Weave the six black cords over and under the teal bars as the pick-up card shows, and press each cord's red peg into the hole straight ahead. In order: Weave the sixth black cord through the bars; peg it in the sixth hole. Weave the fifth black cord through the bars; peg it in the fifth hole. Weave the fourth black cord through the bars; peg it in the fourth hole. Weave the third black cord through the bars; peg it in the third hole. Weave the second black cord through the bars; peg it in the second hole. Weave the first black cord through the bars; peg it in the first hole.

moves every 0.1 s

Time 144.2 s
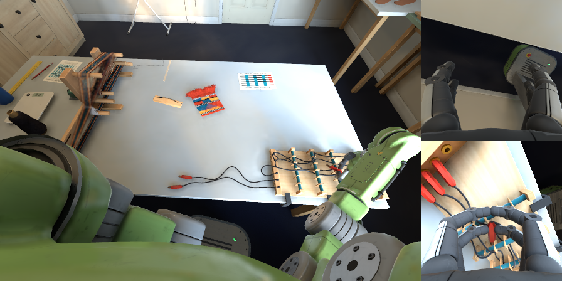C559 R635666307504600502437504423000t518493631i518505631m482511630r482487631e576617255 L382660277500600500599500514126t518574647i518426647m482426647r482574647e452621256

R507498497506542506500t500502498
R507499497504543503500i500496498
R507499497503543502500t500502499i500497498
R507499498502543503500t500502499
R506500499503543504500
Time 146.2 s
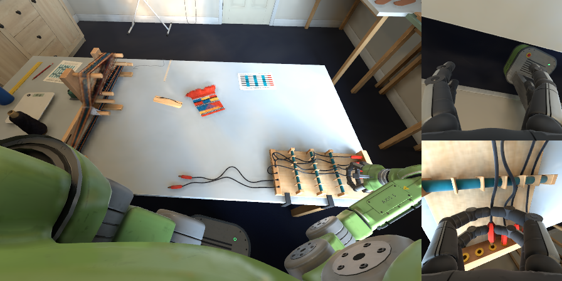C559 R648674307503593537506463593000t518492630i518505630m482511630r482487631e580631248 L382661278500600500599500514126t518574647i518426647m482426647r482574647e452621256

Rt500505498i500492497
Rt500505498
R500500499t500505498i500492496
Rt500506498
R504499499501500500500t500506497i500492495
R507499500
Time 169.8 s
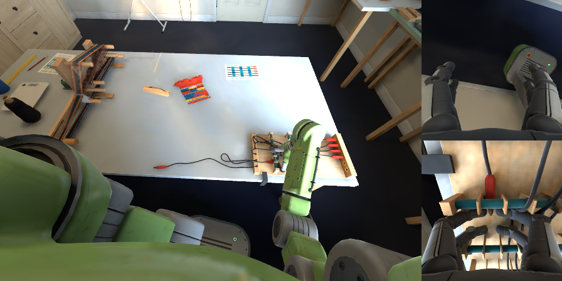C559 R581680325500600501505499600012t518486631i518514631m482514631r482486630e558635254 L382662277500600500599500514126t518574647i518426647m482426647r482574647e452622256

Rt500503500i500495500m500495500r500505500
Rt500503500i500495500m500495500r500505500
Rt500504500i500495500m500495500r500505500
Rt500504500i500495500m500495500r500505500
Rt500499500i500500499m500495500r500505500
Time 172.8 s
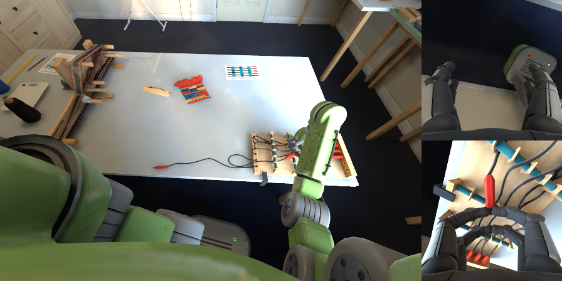C559 R596667334504600501446502584002t518490631i518508631m482505632r482494631e564626264 L382662277500600500599500514126t518574647i518426647m482426647r482574647e452622256

R502498517498457507500
R497499514499456502500
R494499511500456500500
R492499508501456499500
R491499505501456500500
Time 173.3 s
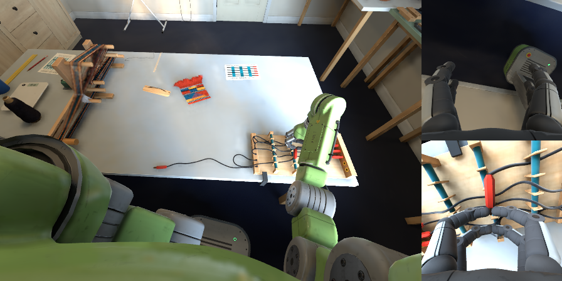C559 R594667341500600500402500520002t518490631i518508631m482505632r482494631e566621271 L382662277500600500599500514126t518574647i518426647m482426647r482574647e452622256

R491499500500456500500
R491499496500456500500
R492500492500456500500
R493500488500456500500
R495499484501456501500
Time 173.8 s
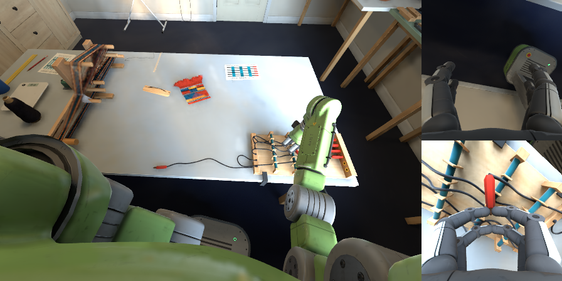C559 R590667338500600500417500444002t518490631i518508631m482505632r482494631e564619268 L382662277500600500599500514126t518574647i518426647m482426647r482574647e452622256

R498498482502456503500
R502497481504460508500
R505495481506464514500
R508495481507468519500
R509494483507471521500
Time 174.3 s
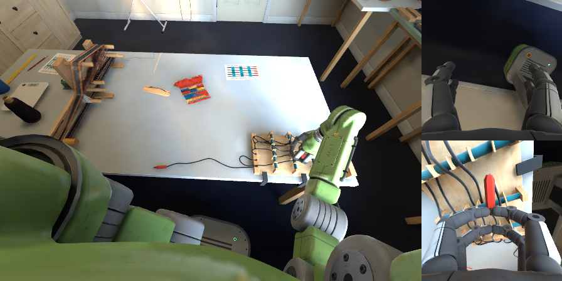C559 R591665329476597504470497405002t518490631i518508631m482505632r482494631e566617260 L382662277500600500599500514126t518574647i518426647m482426647r482574647e452622256

R509495485506475519500
R507495488505481515500e516482504 Le500501500
R503497493503489509500
R501498497
R500500498500499500500
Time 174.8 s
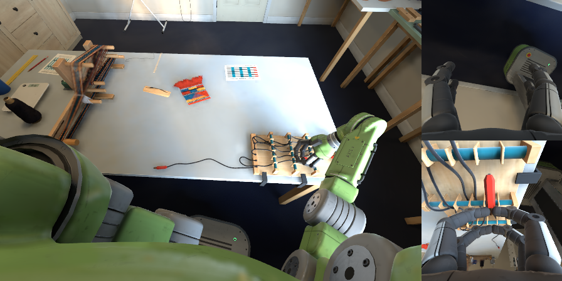C559 R593664325458591503494500400002t518490631i518508631m482505632r482494631e573611261 L382663277500600500599500514126t518574647i518426647m482426647r482574647e452623256

hold
hold
hold
R503506499500500506500
R507512499500500512500
R512513499501501511500
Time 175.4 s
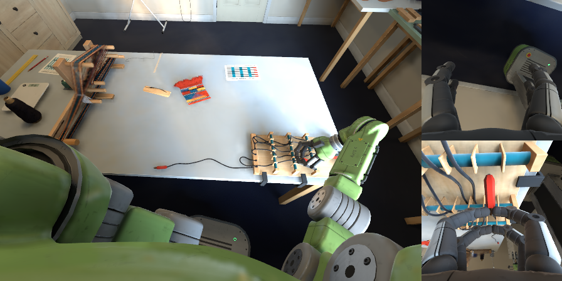C559 R595667325449586502494499400002t518490631i518508631m482505632r482494631e576611264 L382663277500600500599500514126t518574647i518426647m482426647r482574647e452623256

R515511499501501507500
R514509498500501501500
R510508498500500496500
R507508498500500490500
R505509499500500486500
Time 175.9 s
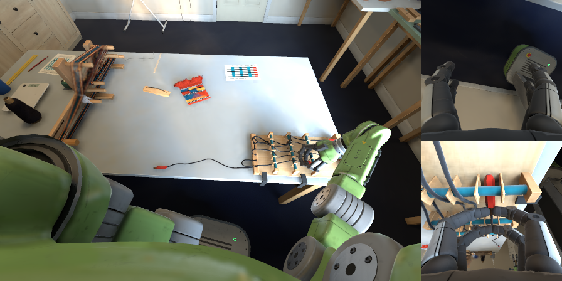C559 R600673324453588503493500400002t518490631i518508631m482505632r482494631e580612265 L382663277500600500599500514126t518574647i518426647m482426647r482574647e452623256

R503509499499500484500
R502508499499500483500
R501507499499500482500
R501507499500499482500
R502507499500499482500
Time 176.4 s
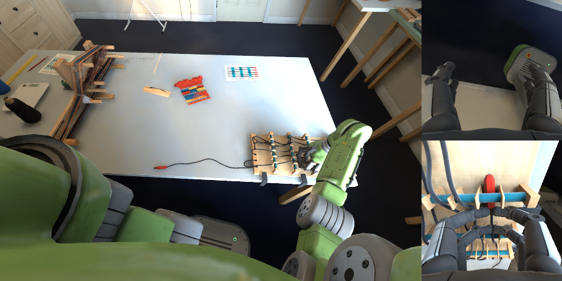C559 R603677324483598501494500400001t518490631i518508631m482505632r482494631e571618260 L382663277500600500599500514126t518574647i518426647m482426647r482574647e452623256

R503507499499499483500
R505506499499500487500
R506504499500500491500
R504502499t500501499i500498498m500497497r500503497
Rt500495500i500506499m500507499r500494499
